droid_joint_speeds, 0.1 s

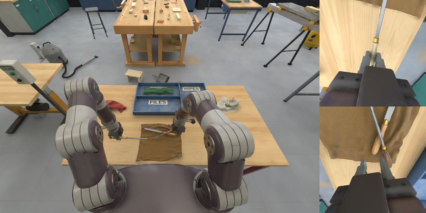R joints -10 33 58 69 1 19 -98, 424 -124 865, 0 0 -100, 96 29 0, 40. L joints 15 41 29 104 -1 5 -107, 376 275 887, 0 0 -100, -100 5 0, 19. Torso joints 814. Base. Head 0 52. Camera 18 1 1683, 61 0 -79, 0 -100 0

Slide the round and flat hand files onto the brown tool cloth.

[0.02, 0.36, -0.30, -0.38, -0.20, 0.33, -0.16, 0.57, 0.00, -0.01, 0.00, 0.01, 0.00, -0.01, -0.01, 0.87, 0.000, 0.000, 0.000, 0.00, 0.00, 0.00]
